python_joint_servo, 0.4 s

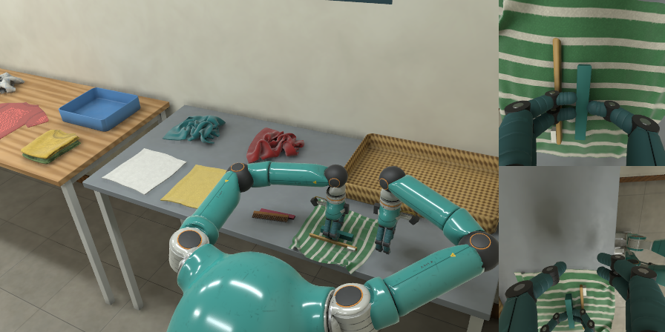R joints 122 75 -73 110 105 -94 -117, 487 -195 82, 1 0 -100, -100 0 -1, 45, tips 0 -32 146, 12 30 147, -12 30 147. L joints 121 37 -74 85 -87 92 75, 528 -14 14, 1 0 -100, 100 1 1, 12, tips 0 15 129, 12 -14 130, -12 -14 130. Torso joints 332. Base. Camera -627 -489 1153, 68 47 -56, 50 -86 -10
right.servo_j([2.125, 1.315, -1.268, 1.927, 1.826, -1.637, -2.036])
right.gripper.move(0.045)
right.move_thumb(0.000, -0.032, 0.146)
right.move_index(0.012, 0.030, 0.147)
right.move_middle(-0.012, 0.030, 0.147)
left.servo_j([2.108, 0.651, -1.293, 1.490, -1.511, 1.603, 1.317])
left.gripper.move(0.012)
left.move_thumb(0.000, 0.015, 0.129)
left.move_index(0.012, -0.014, 0.130)
left.move_middle(-0.012, -0.014, 0.130)
torso.move(0.332)
base.move(0.000, 0.000, 0.000)

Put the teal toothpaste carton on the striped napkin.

right.move_index(0.012, 0.031, 0.147)
left.servo_j([2.104, 0.651, -1.292, 1.482, -1.507, 1.605, 1.309])
left.gripper.move(0.000)
left.move_thumb(0.000, 0.012, 0.127)
left.move_index(0.012, -0.012, 0.129)
left.move_middle(-0.012, -0.012, 0.129)
